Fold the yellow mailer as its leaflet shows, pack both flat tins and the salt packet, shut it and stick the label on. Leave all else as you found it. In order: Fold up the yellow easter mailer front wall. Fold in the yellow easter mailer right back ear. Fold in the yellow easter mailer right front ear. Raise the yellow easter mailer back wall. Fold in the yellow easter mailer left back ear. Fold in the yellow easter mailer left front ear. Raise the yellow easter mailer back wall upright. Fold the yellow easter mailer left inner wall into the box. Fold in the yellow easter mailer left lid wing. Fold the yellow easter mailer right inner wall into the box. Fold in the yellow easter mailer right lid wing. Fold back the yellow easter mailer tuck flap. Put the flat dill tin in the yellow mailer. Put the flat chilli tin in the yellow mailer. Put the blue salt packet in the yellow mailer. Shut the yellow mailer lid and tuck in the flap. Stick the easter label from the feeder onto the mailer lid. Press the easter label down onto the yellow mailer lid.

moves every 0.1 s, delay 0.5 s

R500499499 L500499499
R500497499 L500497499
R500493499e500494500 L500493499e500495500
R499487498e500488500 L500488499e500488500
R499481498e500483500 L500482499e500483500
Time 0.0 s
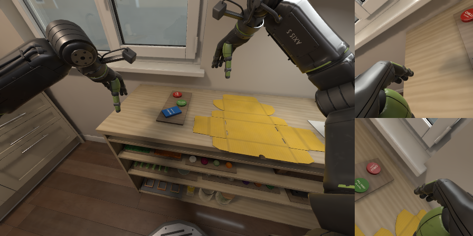C541 R541543366500600500484500599096t515488623i521606624m504606625r487607622l472604602e595537303 L446563344500600499516499401096t515512623i521394624m504394625r487393622l472396602e391543279 E491540

R500477499e499480501 L499477498e500480500
R500473499e498476501 L499473498e501477500
R500474499e498477501 L500474499e501477501
R500475499e499478501 L500476499e501478501
R499477499e500478500 L500477499e500478500
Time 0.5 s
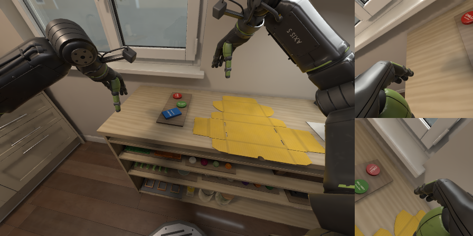C541 R541542366500600500484500599096t515488623i521606624m504606625r487607622l472604602e595536303 L446563344500600499516499401096t515512623i521394624m504394625r487393622l472396602e391543279 E491540

R499478499e500478500 L500478499e500478500
R500478498e500479500 L500478499e500479500
R500478498e500479500 L499478499e500479500
R500477499e499479500 L499477499e500479500
R500479499e499480501 L500479499e500481500
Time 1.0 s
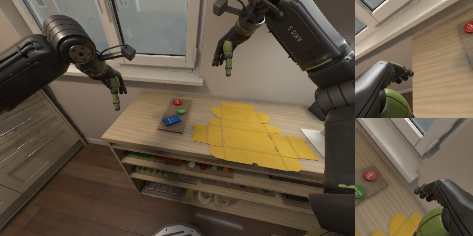C541 R541541366500600500484500599096t515488623i521606624m504606625r487607622l472604602e594536303 L446561344500600499516499401096t515512623i521394624m504394625r487393622l472396602e392543279 E491540

R499480499e499481501 L500480499e500481501
R499478499e499479501 L500478499e500479501
R500476498e500478500 L500476498e500478500
R500477498e500479500 L500478498e500479500
R500479498e500480500 L500479498e500480500
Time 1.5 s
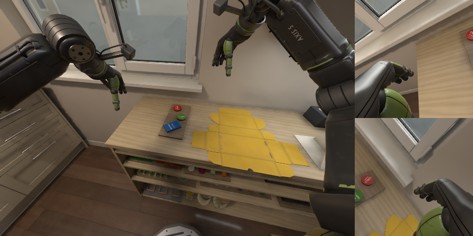C541 R541541366500600500484500599096t515488623i521606624m504606625r487607622l472604602e594535303 L446561344500600499516499401096t515512623i521394624m504394625r487393622l472396602e392542279 E491540

R500479499e499480501 L499478499e500480501
R500480499e500480501 L499480499e500480500
R499484499e501483500 L500485499e499483500
R499491498e501490500 L500492499e499490500
hold
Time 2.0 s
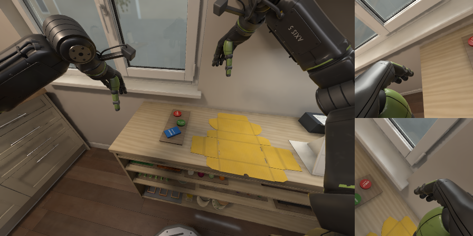C541 R541541366500600500484500599096t515488623i521606624m504606625r487607622l472604602e595536303 L446561344500600499516499401096t515512623i521394624m504394625r487393622l472396602e392542279 E491540

hold
hold
hold
R500498499
B500498499
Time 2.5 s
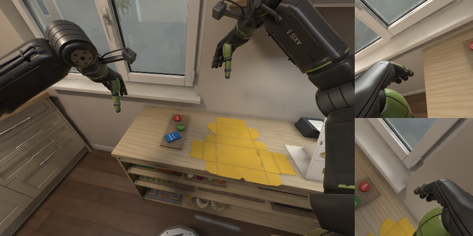C541 R541543366500600500484500599096t515488623i521606624m504606625r487607622l472604602e595537303 L446564344500600499516499401096t515512623i521394624m504394625r487393622l472396602e391543278 E491540

B500492493
B499481484
B497469474
B496459466
B496451459
B495446454
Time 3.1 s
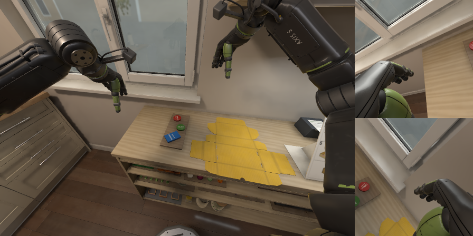C541 R541542366500600500484500599096t515488623i521606624m504606625r487607622l472604602e597537303 L446563344501600499516499401096t515512623i521394624m504394625r487393622l472396602e393543279 E491540

B495443452
B494443451
B495445453
B495449456
B496455462
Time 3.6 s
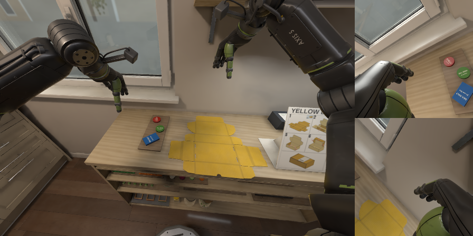C541 R542543366500600499484500599096t515488623i521606624m504606625r487607622l472604602e596537302 L447563344500600499516499401096t515512623i521394624m504394625r487393622l472396602e392543278 E491540

B497463469
B498473478
B499485487
hold
hold
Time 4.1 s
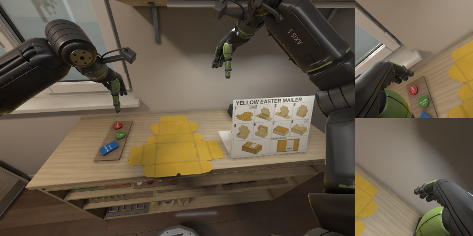C541 R541543366499600500484500599096t515488623i521606624m504606625r487607622l472604602e594536302 L446563343500600499516499401096t515512623i521394624m504394625r487393622l472396602e390543278 E491540

hold
hold
hold
hold
hold
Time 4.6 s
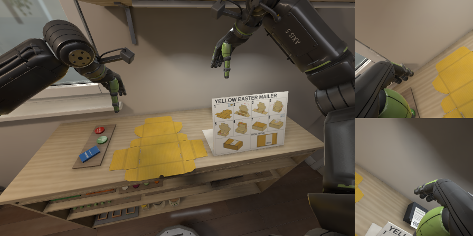C541 R540542366500600500484500599096t515488623i521606624m504606625r487607622l472604602e594536303 L445563344500600499516499401096t515512623i521394624m504394625r487393622l472396602e390543278 E491540

hold
hold
E504504
E518517
E534531
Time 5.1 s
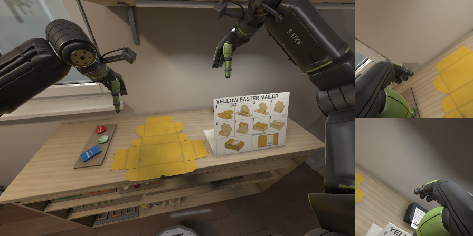C541 R541543366500600500484500599096t515488623i521606624m504606625r487607622l472604602e595537303 L446563344500600499516499401096t515512623i521394624m504394625r487393622l472396602e391543278 E491540

E539535
E528525
hold
hold
hold
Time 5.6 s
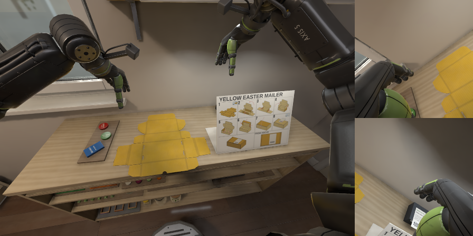C544 R550541364500600500490500600096t515488623i521606624m504606625r487607622l472604602e600535297 L453562347500600499510499401096t515512623i521394624m504394625r487393622l472396602e395542285 E494544

hold
hold
hold
B498501500
B490506500
B477514501
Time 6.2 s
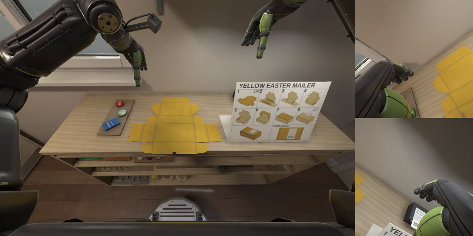C549 R563539359500600500500500600096t515488623i521606624m504606625r487607622l472604602e606533288 L465560352500600499500499400096t515512623i521394624m504394625r487393622l472396602e401540296 E500549

B464522502
B457526503
B456527502
B461524502
B471517501
B486508501
hold
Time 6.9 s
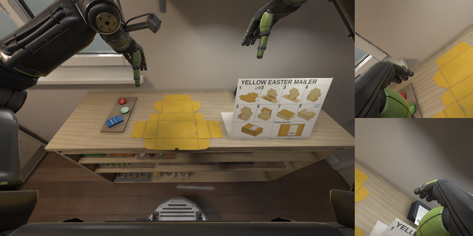C550 R562540358499600499500501600096t515488623i521606624m504606625r487607622l472604602e605533285 L465560350499600498500498400096t515512623i521394624m504394625r487393622l472396602e398539293 E500549

hold
hold
hold
hold
hold
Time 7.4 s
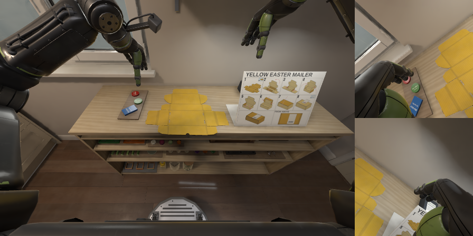C549 R564538360500600500500500600096t515488623i521606624m504606625r487607622l472604602e608534291 L466559353500600500500500400096t515512623i521394624m504394625r487393622l472396602e403540299 E500549

hold
hold
hold
hold
hold
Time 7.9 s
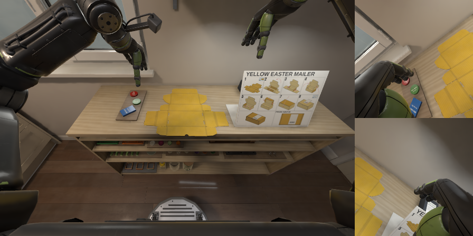C549 R563539359500600500500500600096t515488623i521606624m504606625r487607622l472604602e606533287 L465560351500600499500499400096t515512623i521394624m504394625r487393622l472396602e401540296 E500549

L499498497
hold
hold
hold
hold
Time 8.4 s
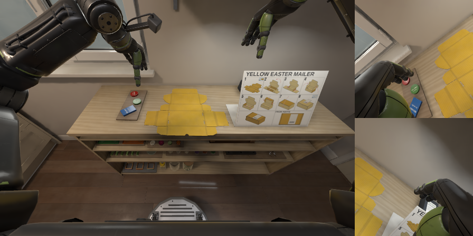C549 R563539359500600499500501600096t515488623i521606624m504606625r487607622l472604602e606533287 L466560352500600499500499400096t515512623i521394624m504394625r487393622l472396602e401540296 E500549

hold
hold
hold
hold
hold
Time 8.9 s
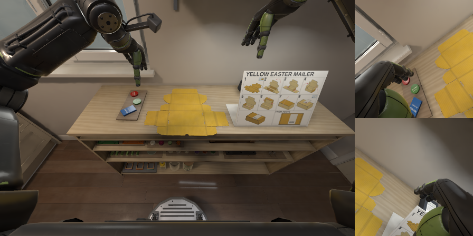C549 R563539359500600500500500600096t515488623i521606624m504606625r487607622l472604602e606533288 L465560352500600499500499400096t515512623i521394624m504394625r487393622l472396602e401540296 E500549

R497499499500499502500
R493501499500499504500
R489502499500498506500e501502500
R484503498500497509500e502502499
R480503498500497512500e503503498
R476504497499496515500e503505499
R473502495498496518500e504506498
R470501494498496521500e504508499
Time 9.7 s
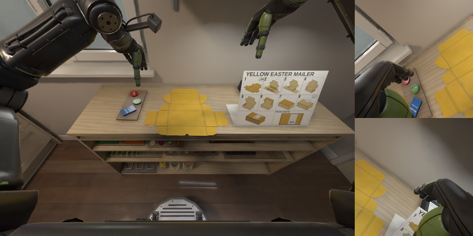C549 R561540359496600500499500600096t515488623i521606624m504606625r487607622l472604602e606534288 L465560352500600499500499400096t515512623i521394624m504394625r487393622l472396602e401540296 E500549

R467498492497497524500e505506497
R465495490494497527500e505507497
R466490488492498530500e506507496
R467486487490499532500e507508495
R470481487488500535500e507510495
